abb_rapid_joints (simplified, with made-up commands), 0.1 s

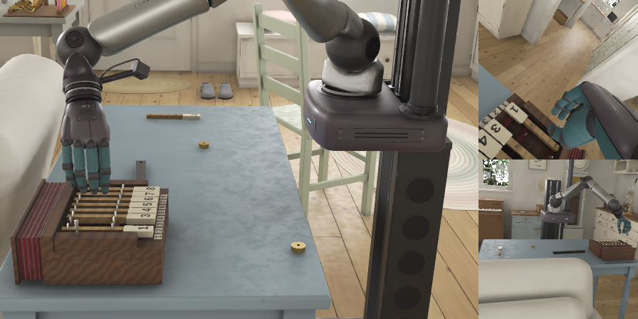R joints -41 58 -27 60 -112 -70 79, 551 408 956, -4 5 -100, -19 98 6, 16, tips 15 31 124, 21 63 125, 4 63 126, -13 62 121, -28 65 109. Torso joints 694. Base. Camera 374 1519 1431, -5 -93 -36, -100 4 2
MoveAbsJ [-41.3,58.1,-26.6,59.9,-112.2,-70.2,79.5], v10, fine, tool0;
g_MoveTo 16.3;
Set_thumb [14.9,31.3,123.9];
Set_index [21.3,62.5,125.5];
Set_middle [4.3,62.7,125.7];
Set_ring [-12.7,62.4,121.2];
Set_little [-27.6,64.5,108.8];
Set_torso [694.1];
Set_base [0.0,0.0,0.0];

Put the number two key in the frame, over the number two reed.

MoveAbsJ [-41.3,58.2,-26.6,59.8,-112.2,-70.1,79.6], v10, fine, tool0;
g_MoveTo 16.2;
Set_thumb [14.6,31.0,123.9];
Set_index [21.3,62.2,125.4];
Set_ring [-12.6,62.2,121.1];
Set_little [-27.5,63.8,108.7];
Set_base [0.0,3.6,0.0];
